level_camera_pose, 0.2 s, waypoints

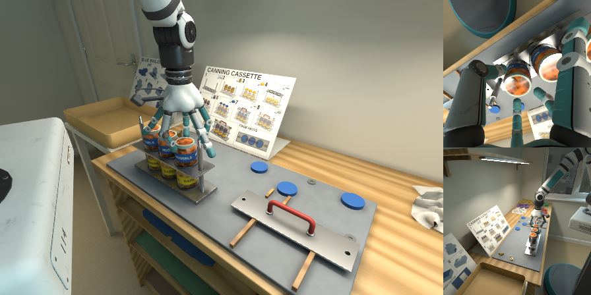R -97 266 521, 0 100 0, 55 0 84, 67, tips 0 -41 147, 109 -35 133, 25 34 147, -24 34 147, -111 -36 130. Base. Camera 1252, 0 48 88, 100 1 0
R476567380500600500555500584067t500500500i500500500m500500500r500500500l500500500 B500500500

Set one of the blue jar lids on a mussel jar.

R480561382500600500553500585067i502499498r501500500l499499499
